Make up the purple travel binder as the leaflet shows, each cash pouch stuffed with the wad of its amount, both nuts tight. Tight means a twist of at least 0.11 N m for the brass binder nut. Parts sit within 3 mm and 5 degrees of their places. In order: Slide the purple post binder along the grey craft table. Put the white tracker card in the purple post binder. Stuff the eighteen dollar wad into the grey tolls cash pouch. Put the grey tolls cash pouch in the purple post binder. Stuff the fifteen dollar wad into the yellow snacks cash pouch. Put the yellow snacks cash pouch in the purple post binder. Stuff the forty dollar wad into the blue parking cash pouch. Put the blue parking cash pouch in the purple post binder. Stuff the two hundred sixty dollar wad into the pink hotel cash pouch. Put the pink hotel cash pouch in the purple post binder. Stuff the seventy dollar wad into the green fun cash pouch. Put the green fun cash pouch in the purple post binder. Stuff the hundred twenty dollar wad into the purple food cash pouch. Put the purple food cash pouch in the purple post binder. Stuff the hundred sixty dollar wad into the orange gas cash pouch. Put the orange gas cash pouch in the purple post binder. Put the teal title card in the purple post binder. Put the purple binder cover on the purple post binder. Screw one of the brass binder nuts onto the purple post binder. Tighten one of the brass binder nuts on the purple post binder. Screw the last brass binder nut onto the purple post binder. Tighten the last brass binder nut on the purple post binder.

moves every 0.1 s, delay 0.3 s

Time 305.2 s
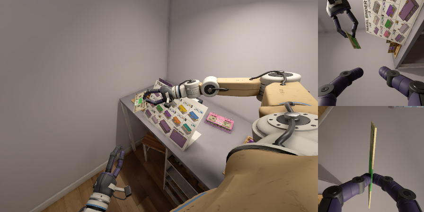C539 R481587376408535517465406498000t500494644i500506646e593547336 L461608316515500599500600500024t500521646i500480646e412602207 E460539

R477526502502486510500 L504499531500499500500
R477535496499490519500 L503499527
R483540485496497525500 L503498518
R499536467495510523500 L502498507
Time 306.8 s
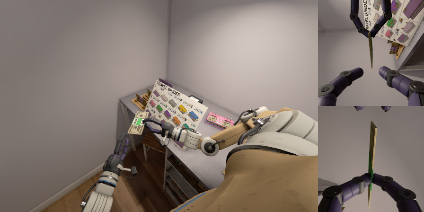C539 R481608355408497540503400500000t500494644i500506646e589577326 L463608330514500599500600500024t500521646i500480646e418601218 E460539

L503500513498501497500t500495500i500504500
L503499512t500495500i500504500
R500498498 L502499508t500495500i500504500
L501499504t500495500i500504500
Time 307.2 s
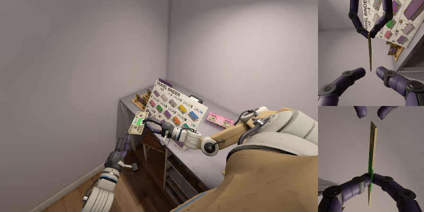C539 R481608355408497540503400500000t500494644i500506646e589577326 L463608335515502599504600497014t500515646i500484646e420600221 E460539

Lt500495500i500504500
Lt500495500i500504500
Rt500528482i500458466 L500498498i500504500
Lt500499500i500501500
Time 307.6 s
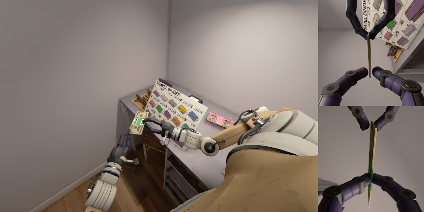C539 R481608354408497540503400500000t500494644i500506646e589577326 L464608338515502599504600497003t500508646i500489646e421599223 E460539

Lt500488494i500518491
Rt500522487i500466476 Lt500477485i500534478
Rt500508496i500487494 Lt500470478i500542466
Rt500499500i500501500 Lt500471479i500541468
Rt500497500i500503500 Li500542468
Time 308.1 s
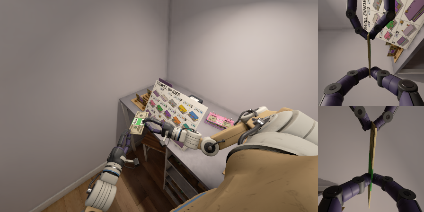C539 R481608354408497540503400500000t500494645i500506646e589577326 L464608338515502599504600497000t500505646i500492646e421599223 E460539

Rt500496500i500504500
Rt500487500i500512500
Rt500486500
Rt500492501
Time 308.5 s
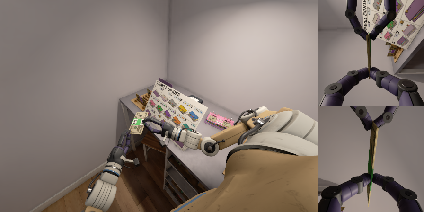C539 R481608354408497540503400500001t500491645i500509646e589577326 L464608338515502599504600497000t500504645i500492645e421599223 E460539

hold
hold
R501498498
R506499496
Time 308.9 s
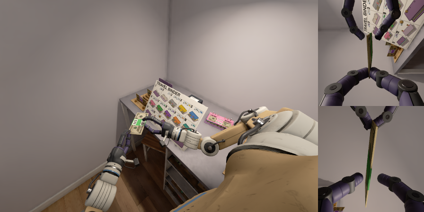C539 R481608354408497540503400500024t500479646i500519646e589577326 L464608338515503599504600497000t500504644i500492645e421599223 E460539

R512500493501499499500
R521504492501495495500
R528510494501489489500
R535514495501483482500
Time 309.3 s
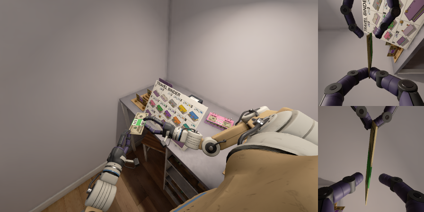C539 R484608353408497540503400499024t500479646i500520646e591576326 L464608338515503599504600497000t500504644i500492645e421599223 E460539

R540516495502480477500
R547513493504479474500
R553508490505479472500
R558503486506481472500
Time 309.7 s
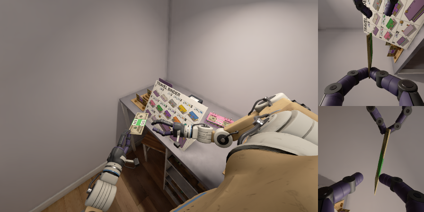C539 R497614351404518520480402496024t500479646i500520646e599558328 L464608338515502599504600497000t500504644i500492645e421599223 E460539

R561499483506483472500
R561497480507484473500e510446480
R561495478507486475500e505450479
R561495477507488477500
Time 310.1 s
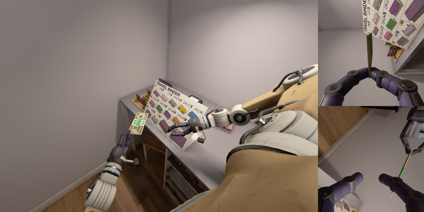C539 R521618346416554499447418478024t500479646i500520646e606533324 L464608337515502599504600497000t500504644i500492645e421599222 E460539

R562496475507490478500
R561497475507491479500
R561499475507491480500
R561502474507492482500
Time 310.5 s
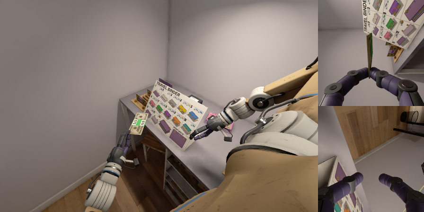C539 R547618337439579495429442461024t500479646i500520646e606512315 L464609338515502599504600497000t500504644i500492645e421599223 E460539

R561504473507493483500
R559507474507494484500
R559510474507494485500
R559514475507494486500
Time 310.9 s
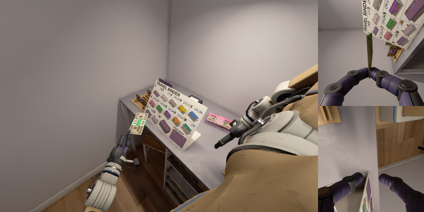C539 R574619327462592498422467448024t500479646i500520646e604500308 L464609338515502599504600497000t500504644i500492645e421599223 E460539

R557516475507494487500
R550517478506495489500
R542516481506496491500
R529512486504497493500
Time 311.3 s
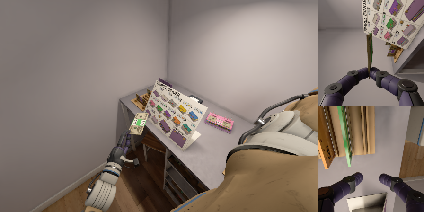C539 R598625318480598506422488438024t500479646i500520646e606500304 L464609338515503599504600497000t500504644i500492645e421599223 E460539

R517506491503498495500
R507502495 Lt500472481i500542467
hold
hold
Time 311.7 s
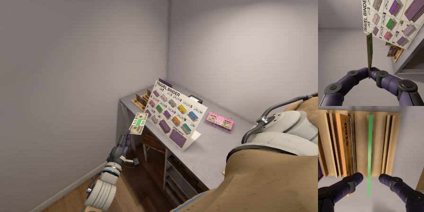C539 R612631313489599511425499434024t500479646i500520646e609505303 L463609338515503599504600497000t500504644i500492645e421599223 E460539

hold
R499501499t500505500i500496500
R499504499499500500500
R499508500t500505500i500496500
R499511500t500505500i500495500
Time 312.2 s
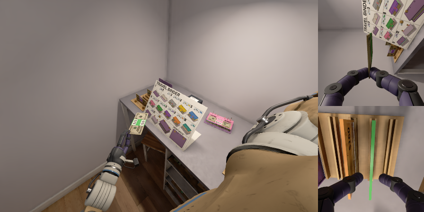C539 R612631312490599512425500434023t500480646i500520646e610506303 L463609338515503599504600497000t500504645i500492645e421599223 E460539

R499513499t500505500
R499512498t500505500i500495500
R500509498500500500500t500505500i500495500
R500506498t500505500i500495500
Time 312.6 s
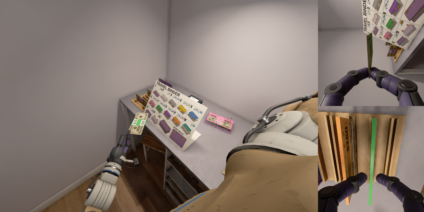C539 R612636313490599511425499434010t500487646i500514646e611511305 L463609338515503599504600497000t500504645i500492645e421599223 E460539

Rt500505500i500495500
Rt500506497i500491496
R500499499t500517490i500473485
Rt500527481i500460470
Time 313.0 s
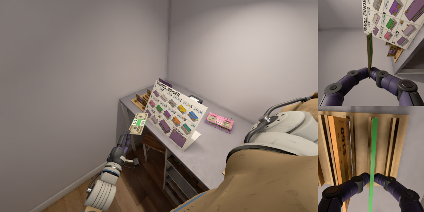C539 R612640312490599510425499434002t500492647i500511647e612514306 L463609338515503599504600497000t500504645i500492645e421599223 E460539

Rt500530479i500457467
Rt500529480i500457467
R499495498t500528481
R500489498
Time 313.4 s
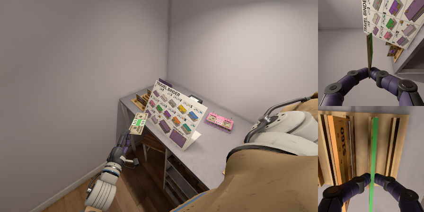C539 R612640313490599510425499434000t500495644i500509646e612514306 L463609338515503599504600497000t500504645i500492645e421599223 E460539

R500479498
R499468498
R499459499
R499454499500501501500
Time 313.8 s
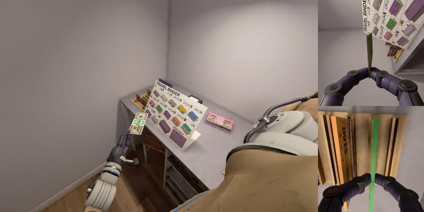C539 R612635312490599510425499434000t500495644i500509646e611510305 L463609338515502599504600497000t500504645i500492645e421599223 E460539

R493458500498501502500
R483466503495502504500
R467478509492503507500
R451490514487504510500
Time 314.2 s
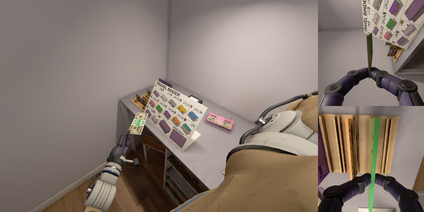C539 R611618313490599510424498435000t500495644i500509646e603494300 L463609338515502599504600497000t500504645i500492645e421599223 E460539

R443499517485504513500
R439503518485505515500
R438506518487506515500
R439508519488506516500
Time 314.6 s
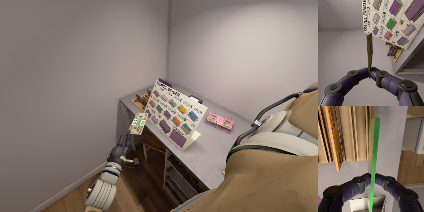C539 R593613318477597494422478441000t500495644i500509646e595490307 L464609338515503599504600497000t500504645i500492645e421599223 E460539

R440510520490506517500
R442512521491507519500
R442512522491508520500
R441513524491509522500
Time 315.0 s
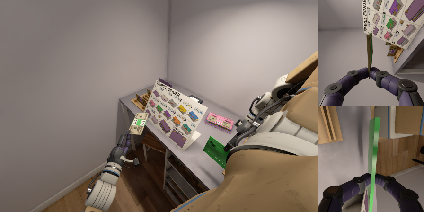C539 R566617326455587479426451454000t500495644i500509646e599501316 L464609338515503599504600497000t500504645i500492645e421599223 E460539

R442511524492512524500
R444508524493515526500
R449503522493518527500
R456496519494521527500
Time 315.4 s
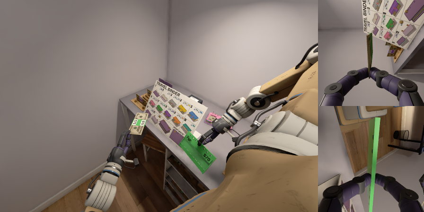C539 R541622336429566476440425471000t500495644i500509646e605524323 L464609337515503599504600497000t500504645i500492645e421599222 E460539

R461489516494523526500
R466482513494525524500t500527482i500457466
R472478510495525522500
R479476507496524520500
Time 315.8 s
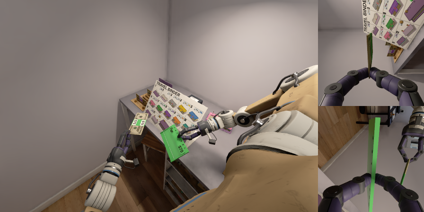C539 R521620345406532494468406493000t500495644i500509646e604545326 L464609337515503599504600497000t500504645i500492645e421599222 E460539

R485478504497520515500
R490484502498515510500
R495491501499508506500
R499495500
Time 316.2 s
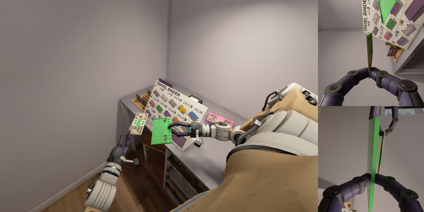C539 R511611350403506523495400506000t500495644i500509646e602556326 L464609337515503599504600497000t500504645i500492645e421599223 E460539

R500498499500501501500
R500498498500501500500 Lt500473482i500542466
hold
hold
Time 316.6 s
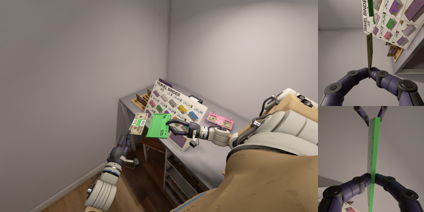C539 R510609351405502530501400508000t500495644i500509646e602558325 L464609338515503599504600497000t500504645i500492645e421599223 E460539

R497499498501499502500
R492500499502499504500
R487500500502499505500
R484500500501499504500
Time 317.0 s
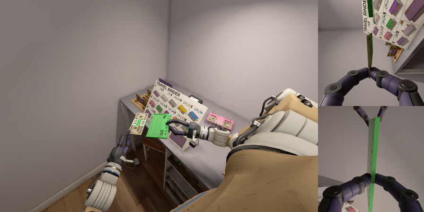C539 R510609351405501530502400508000t500495644i500509646e602559325 L464609338515502599504600497000t500504645i500492645e421599223 E460539

R486499500
R489496500500499501500
R491495499
R491494499
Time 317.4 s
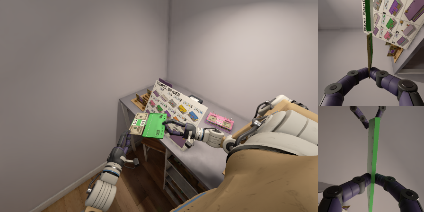C539 R504609351404495529507400506000t500495644i500509646e599565325 L464609338515503599504600497000t500504645i500492645e421599223 E460539

R490496500
R489498500
R487499500
R485500500
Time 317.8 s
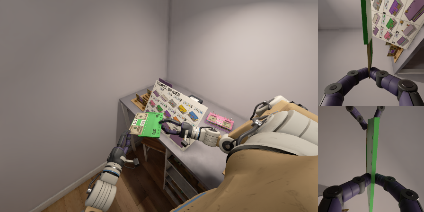C539 R500608352404495528507400506000t500495644i500509646e598566326 L464609338515502599504600497000t500504645i500492645e421599223 E460539

R485500501
R487500500
R492499499
hold
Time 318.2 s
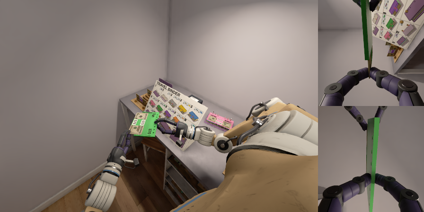C539 R494608353404494528508400506000t500495644i500509646e596569327 L464609338515502599504600497000t500504645i500492645e421599223 E460539

R500498498
Rt500527483i500456465
hold
R500499499
R500499500
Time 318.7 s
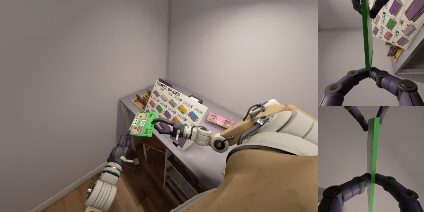C539 R492609353404495528507400506000t500495644i500509646e595570327 L464609338515502599504600497000t500504645i500492645e421599223 E460539

hold
hold
hold
Lt500485492i500525486
Lt500501500i500501500
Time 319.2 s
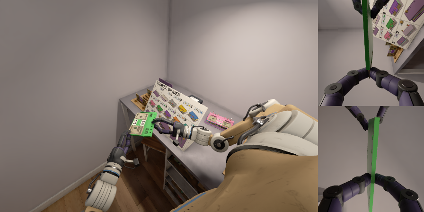C539 R492609353404495528507400506000t500495645i500509646e595570327 L464609338515503599504600497000t500504645i500492645e421599223 E460539

Lt500502500i500498500
Lt500503500i500496500
Lt500507500i500494500
Lt500509500i500493500
Li500497501
Lt500503501
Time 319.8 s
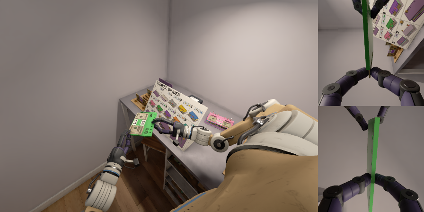C539 R492609353404495528507400506000t500495645i500509646e595570327 L464609338515502599504600497004t500509645i500488646e421599223 E460539

L502498497499500500500
L507497496498500500500
L511497495497499501500
L512496495497499501500e504499505
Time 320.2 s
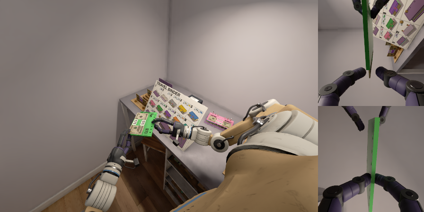C539 R492609353404495528507400506000t500495645i500509646e595570327 L464608337515503599504600496014t500516646i500485647e421599223 E460539

L509497495497499501500
L504498497
hold
hold
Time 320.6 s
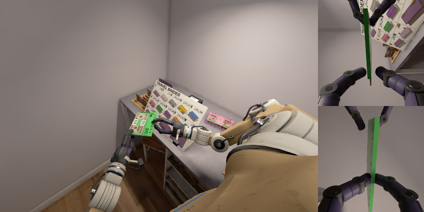C539 R492609353404495528507400506000t500495645i500509646e595570327 L468608336514508599503600492014t500515646i500485647e423599224 E460539

hold
Lt500494500i500506500
hold
Lt500494500i500506500
Lt500494500i500506500
Lt500495500i500506500
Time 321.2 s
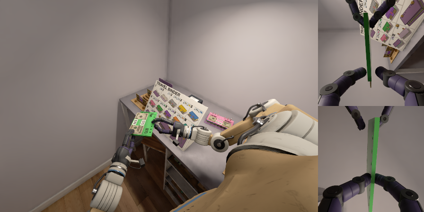C539 R492609353404495528507400506000t500495645i500509646e595570327 L469608336513508599503600491009t500512646i500487647e423599224 E460539

Lt500492496i500512494
Lt500481488i500529481
Lt500471480i500542467
Lt500470479i500542466
